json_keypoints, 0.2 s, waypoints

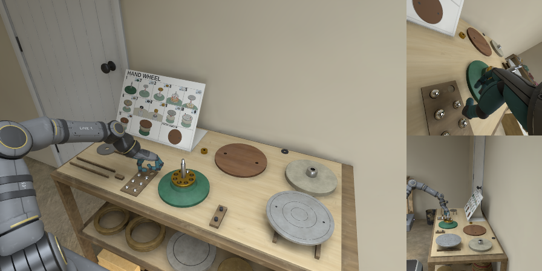R 524 45 53, -1 -1 -100, 51 -86 0, 16, tips 14 19 91, 14 59 91, 5 36 62. Base. Camera -71 -422 701, 77 33 -55, 41 -91 2
{"arm": {"points": [525.6, 46.9, 172.7, 514.8, 60.8, 52.7, 532.9, 30.0, 52.8], "thumb": [13.8, 19.4, 90.6], "index": [14.1, 59.0, 91.4], "middle": [5.3, 36.4, 62.3]}, "base": [0.0, 0.0, 0.000]}

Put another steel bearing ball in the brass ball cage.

{"arm": {"points": [515.3, 65.7, 134.8, 505.6, 80.6, 14.8, 524.2, 50.3, 14.7], "thumb": [13.9, 19.5, 90.5], "index": [14.1, 59.2, 91.8], "middle": [5.3, 36.3, 61.5]}, "base": [-0.4, -0.5, -0.001]}
